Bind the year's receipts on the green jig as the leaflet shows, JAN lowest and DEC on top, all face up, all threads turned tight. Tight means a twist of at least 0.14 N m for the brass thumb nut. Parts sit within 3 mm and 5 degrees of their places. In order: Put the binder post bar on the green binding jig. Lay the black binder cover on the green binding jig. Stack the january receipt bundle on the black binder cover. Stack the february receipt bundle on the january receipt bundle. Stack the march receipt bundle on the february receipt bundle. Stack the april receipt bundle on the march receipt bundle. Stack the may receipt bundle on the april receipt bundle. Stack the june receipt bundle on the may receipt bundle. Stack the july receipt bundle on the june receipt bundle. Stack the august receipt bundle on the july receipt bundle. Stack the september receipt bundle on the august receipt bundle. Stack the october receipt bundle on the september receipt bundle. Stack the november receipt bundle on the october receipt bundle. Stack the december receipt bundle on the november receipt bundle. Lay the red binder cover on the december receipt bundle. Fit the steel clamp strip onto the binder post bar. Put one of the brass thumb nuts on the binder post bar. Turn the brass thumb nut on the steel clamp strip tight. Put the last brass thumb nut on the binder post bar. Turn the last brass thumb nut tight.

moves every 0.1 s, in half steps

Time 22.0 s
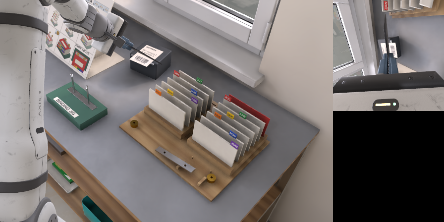C544 R480656475552568553458573446002e448555374

R407522471523492477500
R409524467525492479500
R415528463529490481500
R418528459531490483500
R422526455531488485500
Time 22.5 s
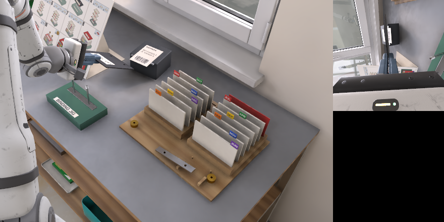C544 R456662466557541571478591465002e433559376

R424526453531488485500
R426524451531488483500
R426522451531488483500
R432520454529488485500
R440520458526490487500
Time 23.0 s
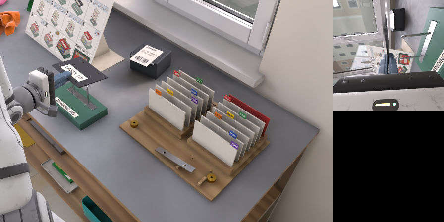C544 R435668453551511585495599490002e414572382

R457522470518494489500
R473522479512496494500
R488522490
R496518498
R500510500
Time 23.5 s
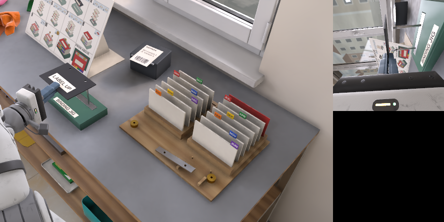C544 R428674448548500588500600500002e406582385

R502504500500500498500
hold
hold
R502508500502500500500
R502520500
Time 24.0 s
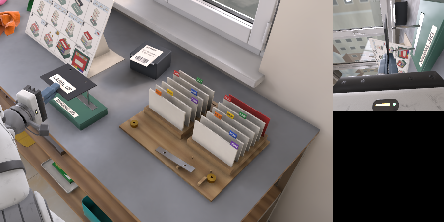C544 R429675448548499588501600500002e405583386

R500526502
R500524500
R500522500
R500522500
R500514500
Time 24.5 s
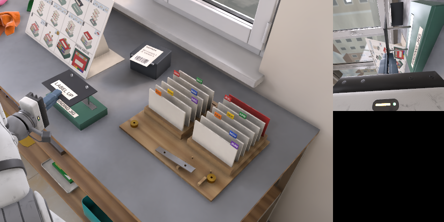C544 R429682448548499588501600501002e404590389

hold
hold
R500512500496500504500
R500526500490500508500
R500538500486500513500
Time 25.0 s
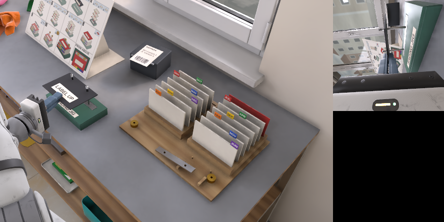C544 R429685448548503588498600498002e404591389

R502546500485500515500
R502542500488500512500
R500530500492500508511
hold
hold
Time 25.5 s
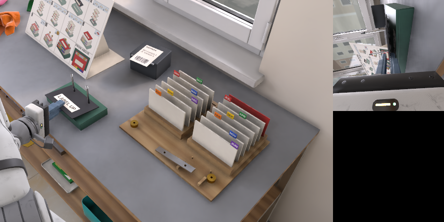C544 R429694448547515587489599489013e404592390

hold
hold
hold
R491496482
R483492467
R477490461
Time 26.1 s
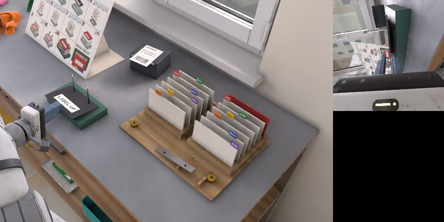C544 R427693444547515587489599489013e402591389

R483490467
R499488478494502502500
R518480491488506504503
R540468505480510507500
R559460514474512509500
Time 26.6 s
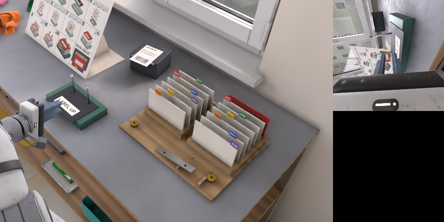C544 R431687441551526582485597479016e403582384

R571454519470514511500
R575452523468514511500
R575454523466514511500
R577456523466514513500
R579460523469514515500
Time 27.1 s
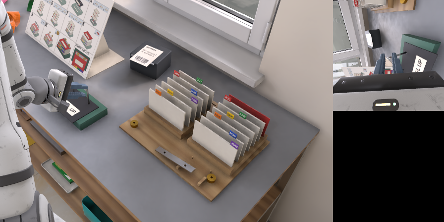C544 R451675447556554563470584455016e426560376

R583466523469512515500
R589474523469512515500
R593478523471512517500
R597484522473510519500
R599490520475510521500
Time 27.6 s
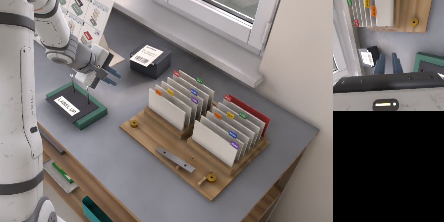C544 R476670453550577539452563439016e445552371

R601494520477510521500
R601498518477510521500
R601500516477508523500
R599502514479506525500
R599502512479504527500
